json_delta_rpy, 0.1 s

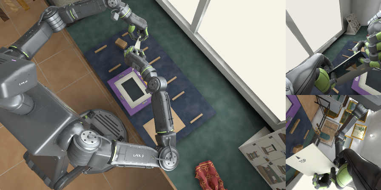R 488 -57 246, 78 59 -21, -57 81 15, 0, tips 18 37 106, 19 52 108, 6 45 63, -10 42 56, -22 42 51. L 557 -27 191, -29 -28 -91, -60 80 -5, 0, tips 17 -37 106, 19 -51 108, 6 -43 67, -10 -40 60, -21 -40 54. Base. Camera 142 -401 1042, 23 20 -95, 64 -77 -1

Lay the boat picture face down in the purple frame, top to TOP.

{"right": {"grip": 0.08, "thumb": {"thumb_x": 0.0, "thumb_y": -4.5, "thumb_z": 0.0}, "index": {"index_x": -1.1, "index_y": 7.7, "index_z": 0.1}, "middle": {"middle_x": 0.0, "middle_y": 0.0, "middle_z": 2.1}, "ring": {"ring_x": 0.1, "ring_y": 0.1, "ring_z": 1.1}, "little": {"little_x": -0.3, "little_y": -1.0, "little_z": 1.1}}, "left": {"middle": {"middle_x": 0.0, "middle_y": -0.1, "middle_z": -1.9}, "little": {"little_x": -0.3, "little_y": -1.1, "little_z": -2.1}}}
